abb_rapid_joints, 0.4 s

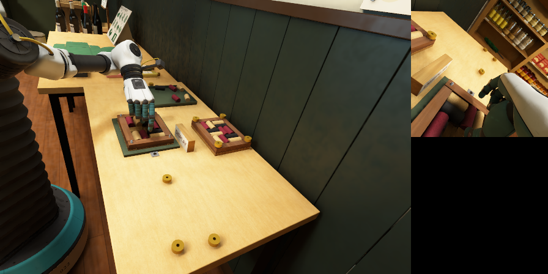R joints -12 35 92 -4 -109 124, 215 -552 67, -11 -14 -98, -58 -79 18, 39, tips 15 10 124, 15 83 125, 7 44 74, -10 40 64, -22 39 59. Torso joints 442. Base. Camera -299 -910 430, 81 25 -53, 38 -91 15
MoveAbsJ [-11.7,34.6,91.8,-3.9,-108.7,124.2], vmax, fine, tool0;
g_MoveTo 38.5;
Set_thumb [15.0,9.9,124.2];
Set_index [15.0,83.2,125.4];
Set_middle [6.7,43.7,73.6];
Set_ring [-9.8,40.0,63.9];
Set_little [-21.6,38.9,58.8];
Set_torso [442.5];
Set_base [0.0,0.0,0.0];

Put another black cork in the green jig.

MoveAbsJ [-4.5,38.0,86.4,0.5,-91.7,103.3], vmax, fine, tool0;
g_MoveTo 38.3;
Set_thumb [14.9,9.4,124.2];
Set_index [15.4,83.0,125.5];
Set_middle [6.7,43.7,73.7];
Set_ring [-9.8,40.0,65.8];
Set_little [-21.5,39.3,58.6];
Set_base [0.0,0.1,0.0];
